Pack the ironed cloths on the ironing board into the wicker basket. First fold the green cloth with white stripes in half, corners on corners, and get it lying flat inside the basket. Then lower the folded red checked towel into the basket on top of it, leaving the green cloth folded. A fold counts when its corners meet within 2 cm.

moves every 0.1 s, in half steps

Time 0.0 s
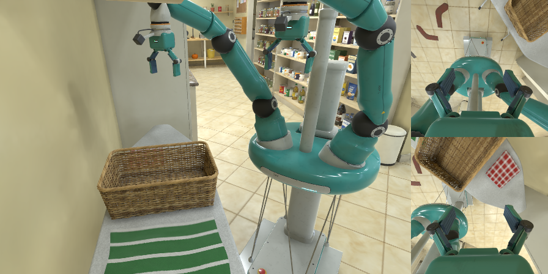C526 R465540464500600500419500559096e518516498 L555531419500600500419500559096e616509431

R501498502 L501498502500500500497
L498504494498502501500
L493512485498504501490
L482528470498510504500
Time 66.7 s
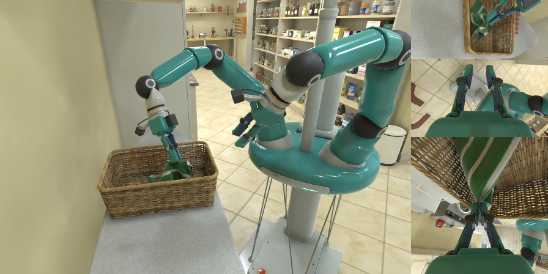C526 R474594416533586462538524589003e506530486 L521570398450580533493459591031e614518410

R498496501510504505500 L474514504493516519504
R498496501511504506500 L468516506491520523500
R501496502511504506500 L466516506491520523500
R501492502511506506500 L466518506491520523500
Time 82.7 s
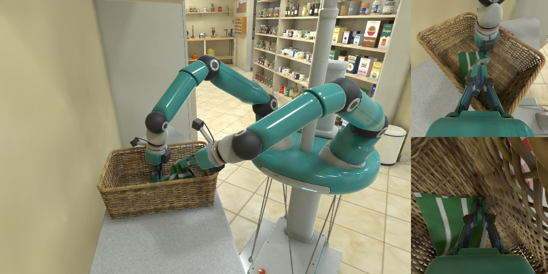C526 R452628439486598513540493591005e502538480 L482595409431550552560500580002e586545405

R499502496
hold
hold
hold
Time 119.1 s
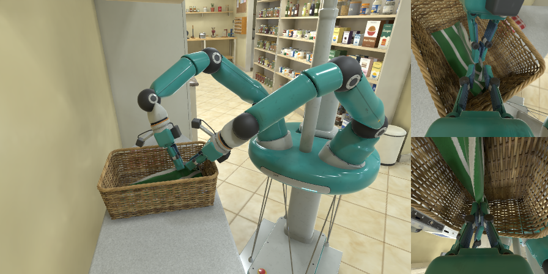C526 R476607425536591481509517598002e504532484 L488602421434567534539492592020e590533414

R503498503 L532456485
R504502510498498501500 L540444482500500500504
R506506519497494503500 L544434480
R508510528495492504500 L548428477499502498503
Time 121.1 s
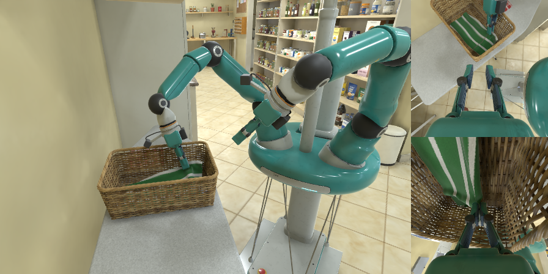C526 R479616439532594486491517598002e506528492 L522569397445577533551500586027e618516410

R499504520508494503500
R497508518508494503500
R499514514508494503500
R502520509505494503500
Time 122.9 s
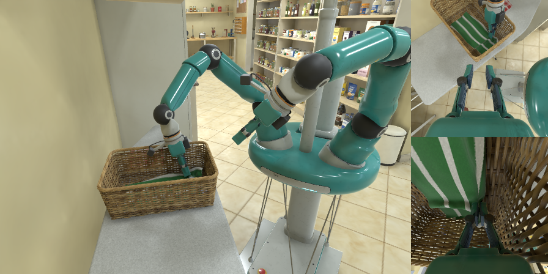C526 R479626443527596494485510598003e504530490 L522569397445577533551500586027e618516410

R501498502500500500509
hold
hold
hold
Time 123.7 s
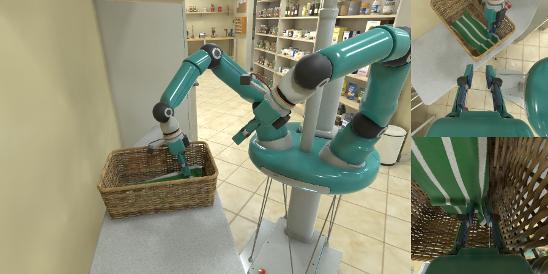C526 R479623443527596496485509598022e505529490 L522569397445577533551500586027e618516410

R500452494507500502508
R500446487510500502500
R497448479510500502523
R494456468507500502500
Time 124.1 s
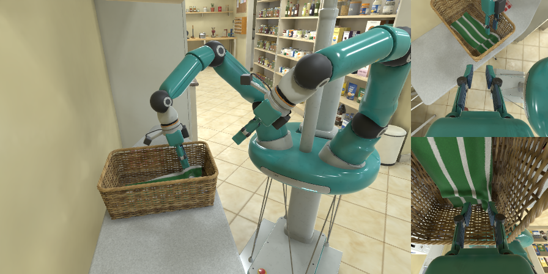C526 R478612439525597502485502599041e508527488 L522568397445577533551500586027e618516410

R492468467504500502524
R493478474503500503500
R498486486
hold
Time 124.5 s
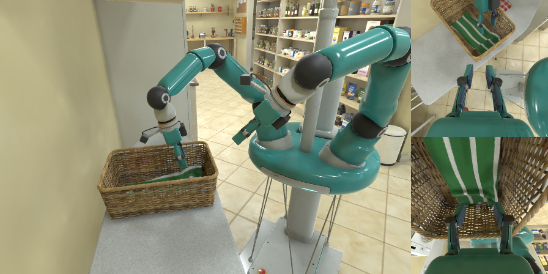C526 R477608434524597504485500599060e508529484 L522569397445577533551500586027e618516410

R500496500
hold
hold
hold
R489500494501500504500
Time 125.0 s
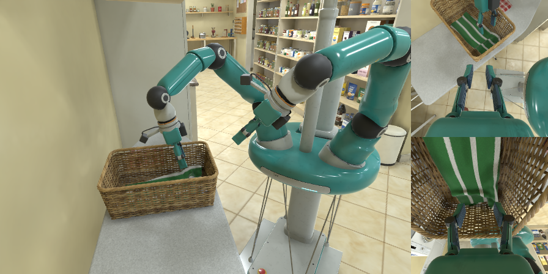C526 R477608434523597504485500599060e508529484 L522568397445577533551500586027e618516410

R473504484499500511497
R451510471497500518500
R432512461495500525494
R420514453495500531500
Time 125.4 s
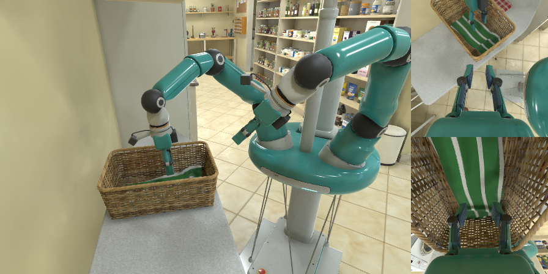C526 R464610426508600502485500599054e506533479 L522568397445577533551500586027e618516410

R416518451495500534500
R414526453493500532500
R418532457495500528500
R426540463496500522500 L501498502
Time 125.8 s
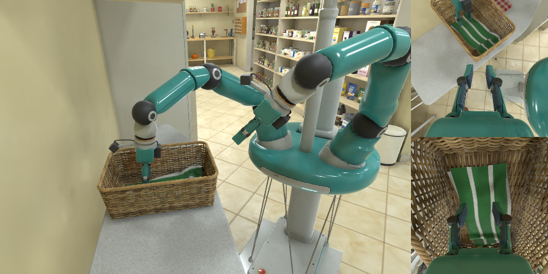C526 R446617416487599499485499599054e503544470 L522569397445577533551500586027e619516410

R438546471496500517500
R456544483498500513500
R475538490
R489530496498500504500
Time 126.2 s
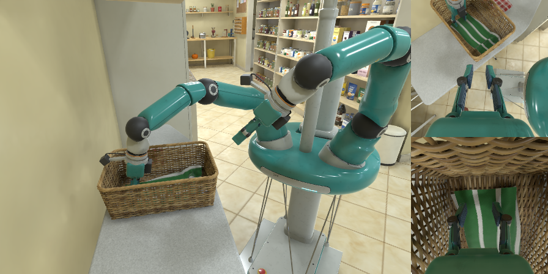C526 R438627413480598497485500599054e500556464 L522569397445577533551500586027e619516410

R497524500
R498514501
R494506502498502501497
R488506505500504503508
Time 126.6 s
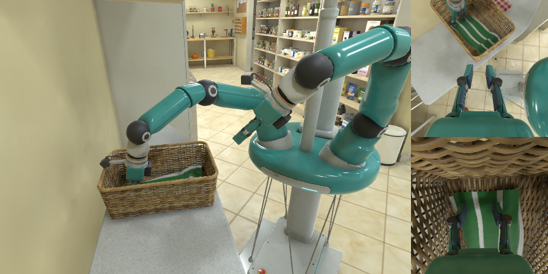C526 R437629413479598496486501599053e499557464 L523568397445577533551500586027e619516410

R484506506500506503500
R482508507500506503490
R482506510501506504490
R487506509503506503490
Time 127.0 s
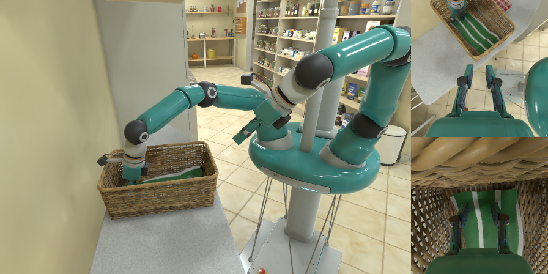C526 R433628414476597497490500600044e498559465 L523569397445577533551500586027e619516410

R491508505501504502504
R495510504
hold
hold
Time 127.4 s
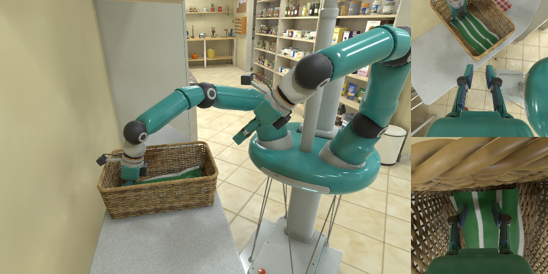C526 R433629414476597497491500600053e498559464 L522568397445577533551500586027e619516410

hold
hold
R500498503
R503486503500500497500
R505468503500500494500
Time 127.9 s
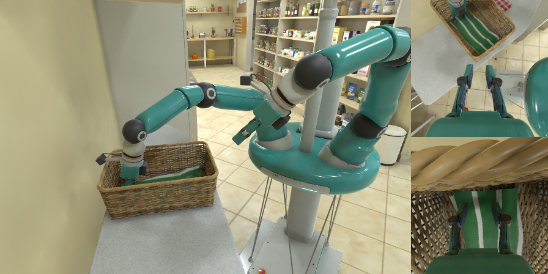C526 R433627415477597498491500600053e498559465 L522569397445577533551500586027e619516410

R512448505500500494500
R533444511502498490500
R554448519503496485500
R573454527503494479500
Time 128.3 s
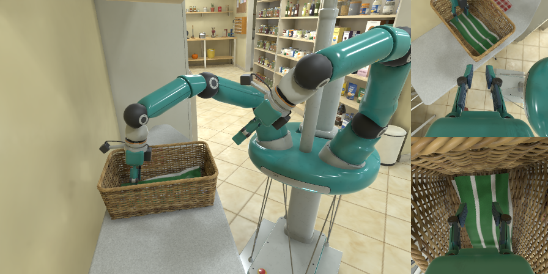C526 R441616417486599499489500599053e500551467 L522569397445577533552500586027e619516410

R588458532503492473496
R597468535504494470500
R597480535505496469490
R593494534505496466500
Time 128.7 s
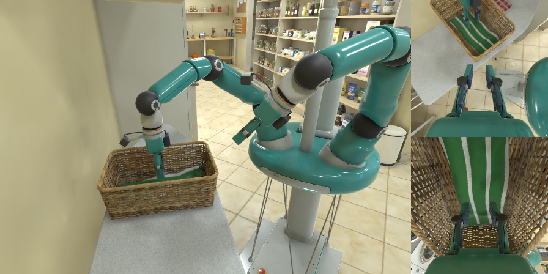C526 R462611425507600501485500599043e504537475 L522569397445577533552500586027e618516410

R586504532504498468500
R565506526505500475500
R541502517504500483500
R521500509502500490500
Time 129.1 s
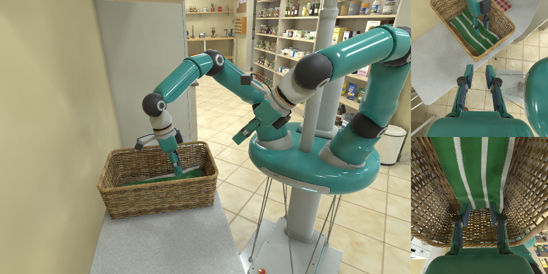C526 R474612429523597504484500599043e506534479 L522569397445577533551500586027e619516410

R508500503500500497497
hold
hold
hold
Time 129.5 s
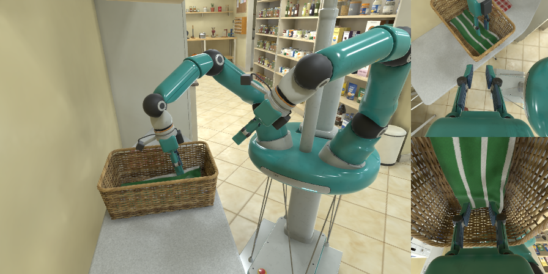C526 R474612429523597504484500599039e506533479 L522569397445577533551500586027e619516410

hold
hold
R513506500502500496500
R526516499501500492500
R540528497501500489500
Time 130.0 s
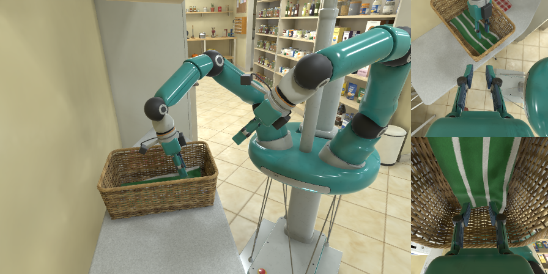C526 R478615429527596504484500599040e505534478 L522569397445577533551500586027e619516410

R548538498502500487500
R543542497502500490500
R527540498501502492500
R516534500
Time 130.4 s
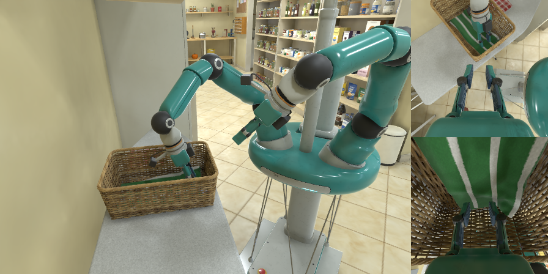C526 R486625428535594505485500599040e505536476 L522569397445577533551500586027e619516410

R508530501500500497500
R504522499
R503512497
R503506495500502500500
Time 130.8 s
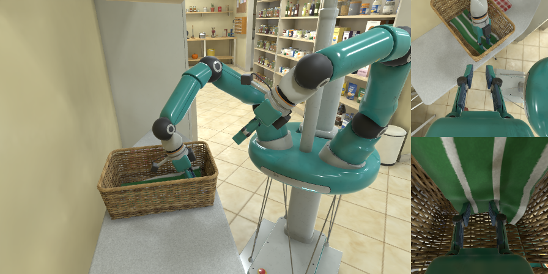C526 R487628428535593506485500599040e503539475 L522568398445577533551500586027e619516410

R504506489500504500500
R504506483500506500500
R504506480499506498500
R504506483
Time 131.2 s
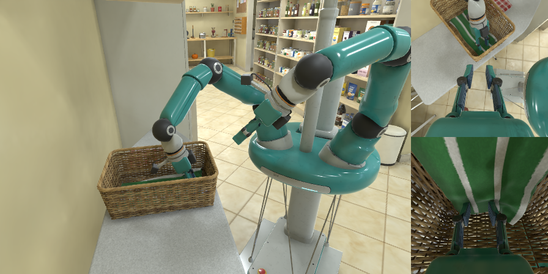C526 R487628424536593505489499599040e504540473 L522569397445577533551500586027e619516410

R504506489497502500500
hold
hold
hold
R502504499
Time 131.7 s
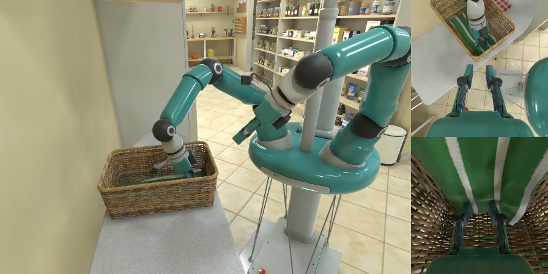C526 R487628424535593504490500599040e504540473 L522568398445577533551500586027e619516410

hold
R502500499
R502498499500500500500
R500496500
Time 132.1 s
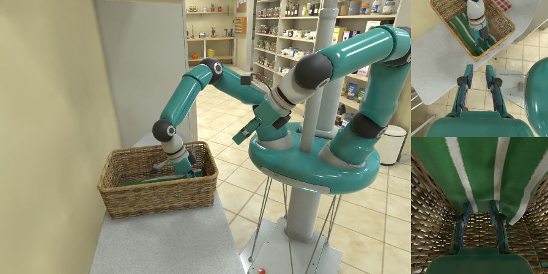C526 R487628423535593504490500599040e504540473 L522569397445577533551500586027e619516410

R501494502
R501494504
R501496507499498498500
R502496511500496500500
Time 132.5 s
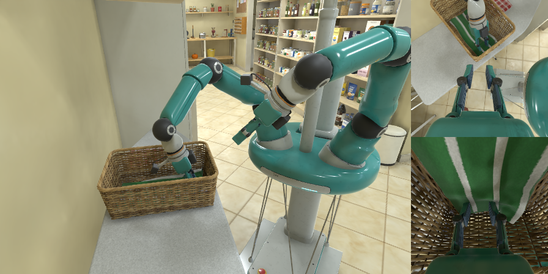C526 R488628424536593504489500599040e504539473 L522569397445577533551500586027e619516410

R502498514500496500500
R502498511500496500500
R502498509
hold
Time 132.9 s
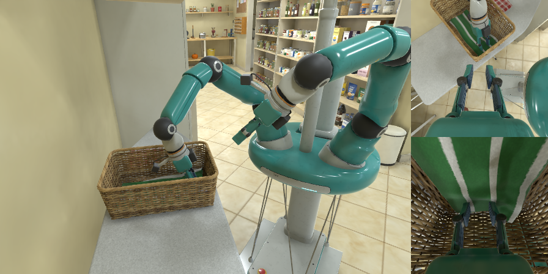C526 R488628426536593505486500599040e504538475 L522569397445577533551500586027e619516410

hold
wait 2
R500496506
R499496508
R499498514500498500500
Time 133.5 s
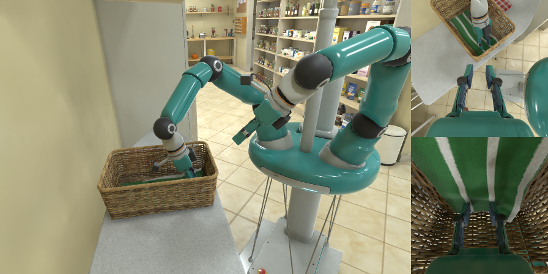C526 R488628427536593505486500599040e504538475 L522569397445577533551500586027e619516410

R500498518
R499498520
R499498520500498500500
R500498516
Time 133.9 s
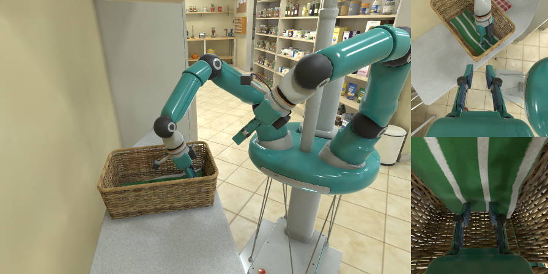C526 R487628431536593506485500599040e504537478 L522569397445577533551500586027e619516410

R501496510
R500496506
hold
hold
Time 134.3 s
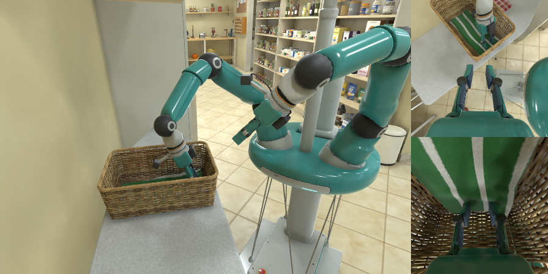C526 R487628432536593506485500599040e504536479 L522569397445577533551500586027e619516410

hold
R501498504
R501498507
R500496513
R499494517
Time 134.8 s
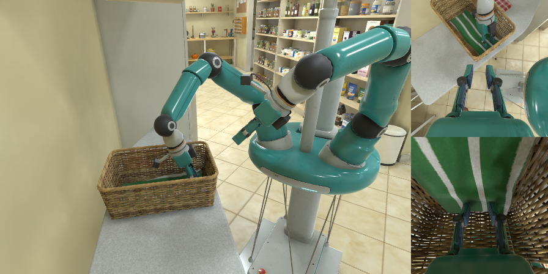C526 R487628434536593506485500599040e504535480 L522569397445577533551500586027e619516410

R497488515498500501500
R498480510
R494466505500500503500
R487454500500500506507
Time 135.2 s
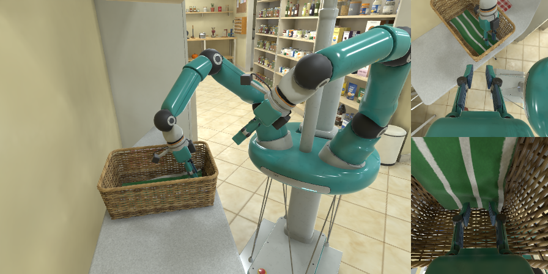C526 R486624436534594505485500599040e505533482 L522569397445577533551500586027e619516410

R472446495499500511500
R457446493497500515517
R442446492497500521500
R436450490496500522509
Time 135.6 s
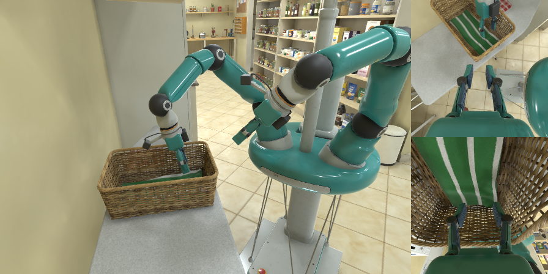C526 R477612435523597504485500599057e507529484 L522569397445577533551500586027e619516410

R448462492497500518500
R465476496499500511500
R485488497500500506500
hold
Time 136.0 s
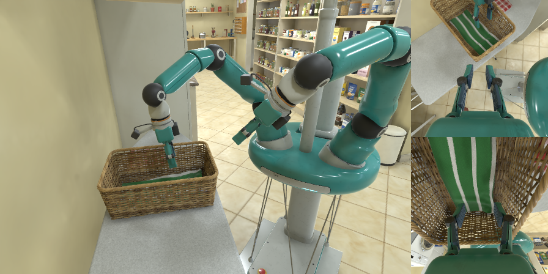C526 R468606433514599502485500599060e507530483 L522569397445577533551500586027e619516410

R501498502
hold
R498496501
R491486505500500503500
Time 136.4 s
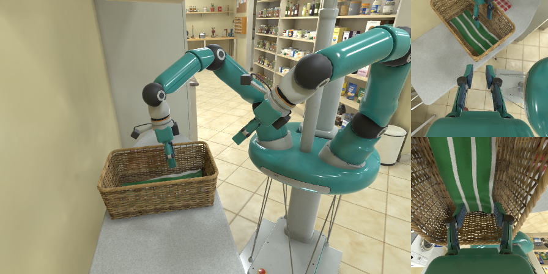C526 R468606433514599502485500599060e507530483 L522569397445577533551500586027e619516410

R481472511498500507500
R465452520498500513500
R448436529497500518503
R438442541497500518500
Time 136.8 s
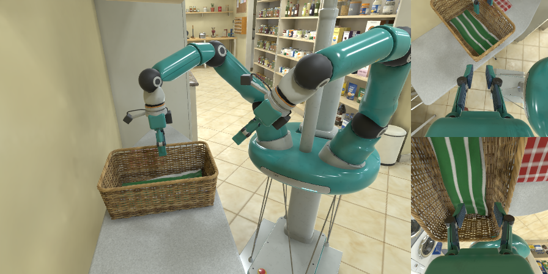C526 R459595438503600500485500599061e509527487 L522569397445577533551500586027e619516410

R432456553496500517508
R429474564497500515500
R425486573497500515505
R424492574497500515500
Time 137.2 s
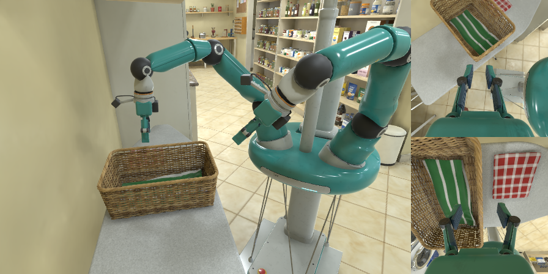C526 R443591453491600498485501599073e507526494 L522569397445577533551500586027e619516410

R424496574499500514503
R425508570499500514500
R426522561497500515500
R427540553499500514500
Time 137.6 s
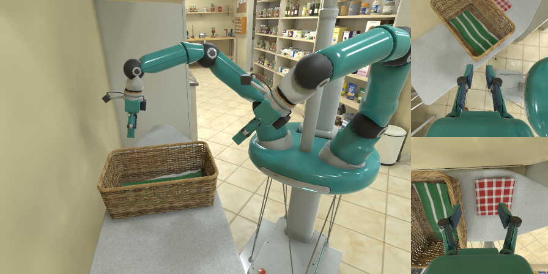C526 R426594468481598496484501599076e503530499 L522569397445577533551500586027e619516410

R429556546499500514500
R434568534499500511500
R440574523499500508500
R451580508500500503500
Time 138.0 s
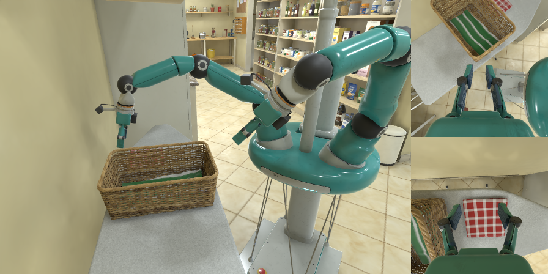C526 R411610475475597496484500599076e494540500 L522569397445577533551500586027e619516410

R464580495500498500500
R475562490500498500500
R487538491500500500500
R496516495500500500500
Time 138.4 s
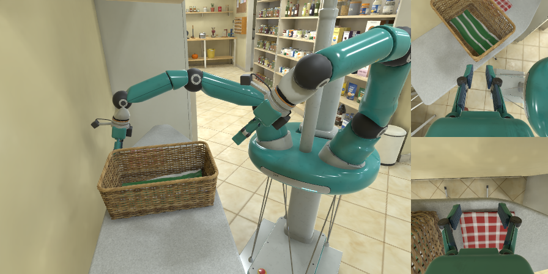C526 R407622473476597496483500599076e488553497 L522569397445577533551500586027e619516410

R500504500
R501498502500500500500
hold
R500498500
R500506500
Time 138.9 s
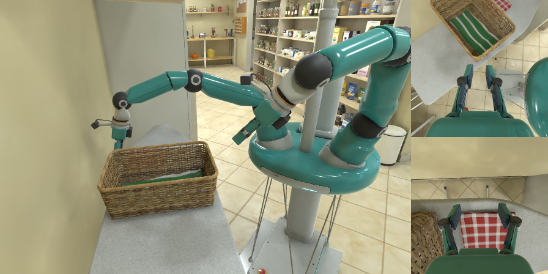C526 R406622473476597496483500599076e488553497 L522569397445577533551500586027e619516410

R501514502
R504526502500500497500
R507534502
R517530504500498497500
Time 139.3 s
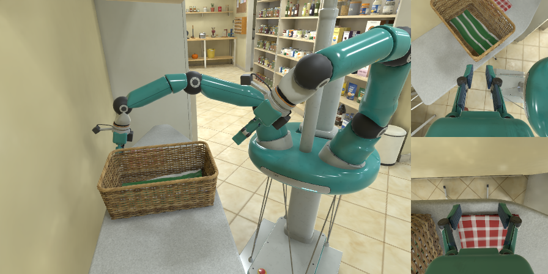C526 R407628473477597496483500599076e487556497 L522569397445577533551500586027e619516410

R532520507500496500500
R545508509500494500500
R556502513500490500500
R560500517500488500500
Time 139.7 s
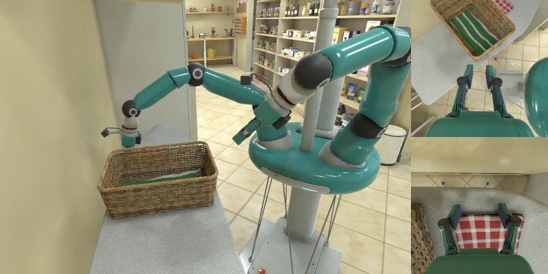C526 R416631475477597495478500598076e491546501 L522569397445577533552500586027e619516410

R560498517500486497500
R558498518500486497500
R557498520500486500500
R557498523498486501500
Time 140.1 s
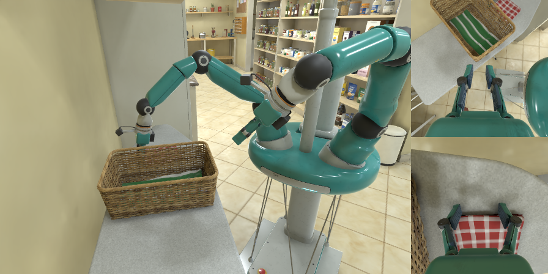C526 R429632478478597493468500595076e497536507 L522569397445577533552500586027e619516410

R557496523500486500500
R555496524500486500500
R553498525500486500500
R555498527500488500500
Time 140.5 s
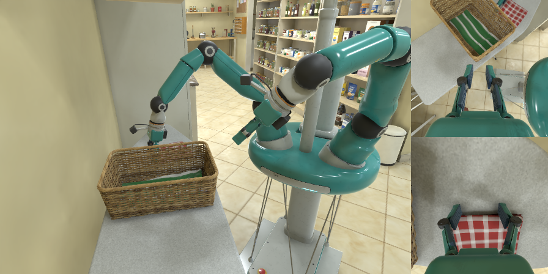C526 R441632483478597490458500591076e504528512 L522569397445577533552500586027e619516410

R553498528500488500500
R552496529500486500500
R550496531499486498500
R549498532499486498500
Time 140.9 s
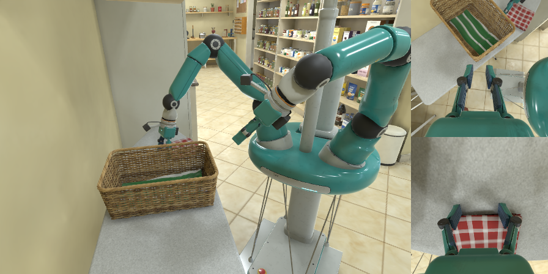C526 R452631490479597487449500586076e510522517 L522569397445577533552500586027e619516410

R547498530502488499500
R541496526502490499500
R527490519499492498500
R513476509496498498500
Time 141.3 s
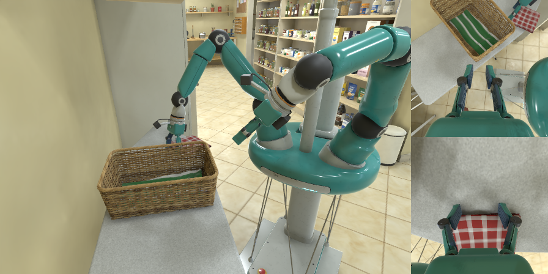C526 R461631495480597486442500582076e515519520 L522569397445577533552500586027e619516410

R503460503493506498500
R504450505490512495500
R508448512486514493500
R517456522481518493500
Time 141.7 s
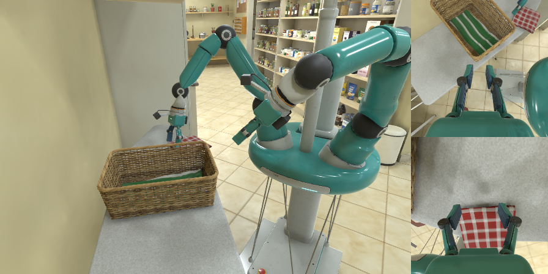C526 R462621497482596480449508585076e522514522 L522569397445577533551500586027e619516410

R526466533477522491503
R533474541477524491500
R534476542477524491500
R534476542475524490500
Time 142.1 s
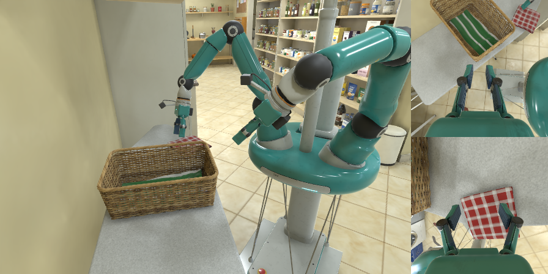C526 R469615505483592466466527590079e531511526 L522569397445577533552500586027e619516410

R534476542475524490500
R534478542474524491500
R534478542475524493500
R534482539477524491500
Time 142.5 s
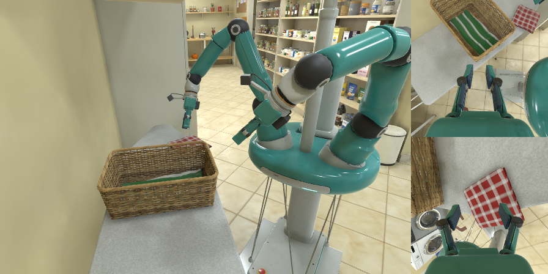C526 R476610514480585451485546587079e536509527 L522569397445577533552500586027e619516410

R534488536475524490500
R536500532475524490500
R536510527475524490500
R537516521475524490500
